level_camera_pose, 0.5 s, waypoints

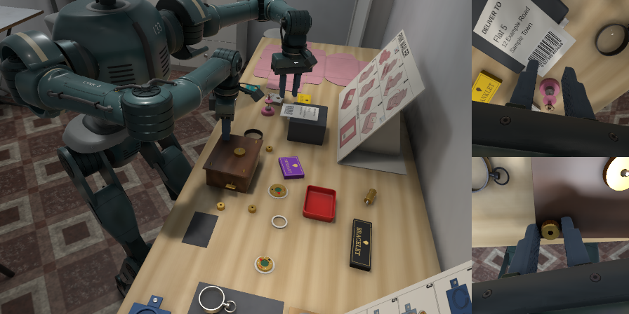R -17 562 796, 0 100 0, -7 0 -100, 27. L 168 510 934, 0 100 0, -98 0 -21, 29. Base. Camera 646, 1 63 77, 100 -2 0
R496641449500600500493500400027 L542628484500600500402500479029 B500500500

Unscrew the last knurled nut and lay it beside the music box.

R496641449500600500404500471027
